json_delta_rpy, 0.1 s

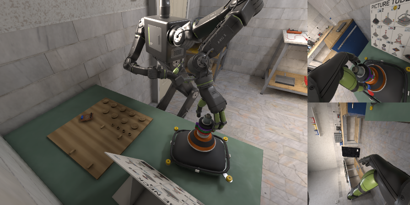R 14 256 244, -94 11 34, -12 80 -59, 96, tips 15 -12 123, 21 106 124, 4 106 125, -13 107 122, -28 104 102. L 251 624 238, 1 -1 -100, 1 -100 1, 68, tips 15 -6 125, 23 -88 126, 6 -88 126, -10 -40 66, -21 -39 59. Base. Camera 629 858 650, -40 -68 -62, -85 53 -3

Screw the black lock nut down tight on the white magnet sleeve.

{"left": {"position": {"x": -0.2, "y": 0.6, "z": 0.2}, "rotation": {"roll": 0.1, "pitch": 0.1, "yaw": 10.7}}}
